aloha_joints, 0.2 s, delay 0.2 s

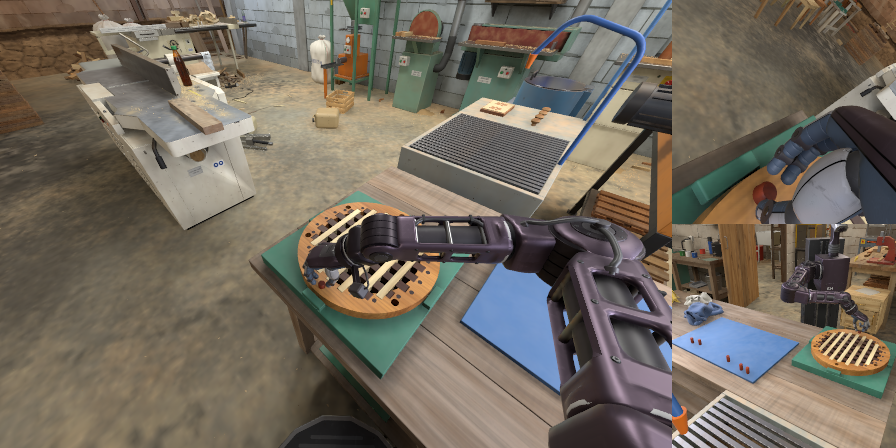R joints 83 36 -95 120 66 -46 21, 415 37 85, 3 5 -100, 35 93 6, 20, tips 13 23 105, 20 55 106, 5 56 105, -8 34 55, -17 33 50. Torso joints 591. Base. Camera 133 -1 536, 71 1 -70, 2 -100 0
[1.447, 0.633, -1.666, 2.091, 1.158, -0.806, 0.366, 0.24, 0.013, 0.023, 0.105, 0.020, 0.055, 0.106, 0.005, 0.056, 0.105, -0.008, 0.034, 0.055, -0.017, 0.033, 0.050, 0.591, 0.000, 0.000, 0.000]

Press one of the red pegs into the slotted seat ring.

[1.426, 0.631, -1.673, 2.083, 1.135, -0.797, 0.365, 0.10, 0.013, 0.025, 0.105, 0.020, 0.046, 0.106, 0.005, 0.048, 0.105, -0.008, 0.034, 0.055, -0.017, 0.033, 0.050, 0.591, 0.000, 0.000, 0.000]
